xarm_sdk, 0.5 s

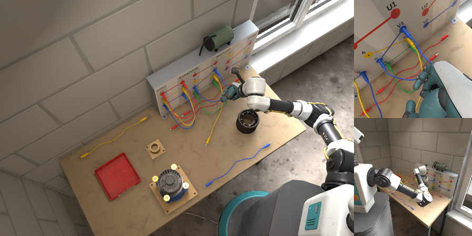R 488 -426 198, 57 46 -68, 2 -83 -55, 11, tips 18 29 107, 17 66 108, 7 44 74, -10 40 66, -22 39 59. Base. Camera 414 201 1418, 18 -35 -92, -94 -35 -5
arm.set_servo_cartesian([487.7, -425.8, 198.3, -140.8, -29.2, -20.2])
arm.set_gripper_position(99)
arm.move_thumb(17.6, 28.6, 106.6)
arm.move_index(17.5, 65.8, 107.8)
arm.move_middle(6.5, 43.7, 74.1)
arm.move_ring(-9.9, 40.1, 66.2)
arm.move_little(-21.6, 38.6, 59.5)
base.move(0.0, 0.0, 0.0)

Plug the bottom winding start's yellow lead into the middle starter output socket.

arm.set_servo_cartesian([473.6, -347.2, 167.2, -153.8, -38.3, 14.6])
arm.set_gripper_position(102)
arm.move_index(17.7, 66.3, 107.5)
arm.move_middle(6.5, 43.8, 74.3)
arm.move_ring(-10.0, 40.5, 66.0)
arm.move_little(-21.3, 38.6, 59.4)
